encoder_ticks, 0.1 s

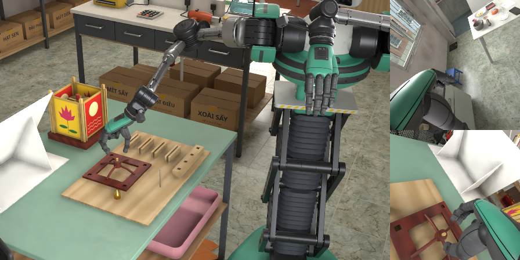R joints 113 126 -132 104 32 -59 82, 209 -673 100, 0 0 -100, 20 -98 0, 44, tips 15 18 125, 24 76 126, 7 77 125, -10 40 66, -21 39 60. L joints 117 7 -87 81 -102 90 -106, 488 -92 483, 0 0 -100, -100 0 0, 96, tips 15 12 123, 21 -106 124, 4 -106 125, -13 -107 122, -28 -104 102. Torso joints 362. Base. Camera 1679 -267 1056, -86 -8 -50, -11 99 3
3337,3479,551,3229,2413,1374,2976,44,15,18,125,24,76,126,7,77,125,-10,40,66,-21,39,60,3375,2133,1058,2972,891,3068,836,96,15,12,123,21,-106,124,4,-106,125,-13,-107,122,-28,-104,102,362,0,0,2048

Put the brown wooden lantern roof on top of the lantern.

3344,3471,530,3215,2407,1386,2987,44,15,17,125,24,77,126,7,77,125,-10,41,65,-21,39,60,3375,2132,1058,2971,891,3068,836,96,15,12,123,21,-106,124,4,-106,125,-13,-107,122,-28,-104,102,362,0,0,2048
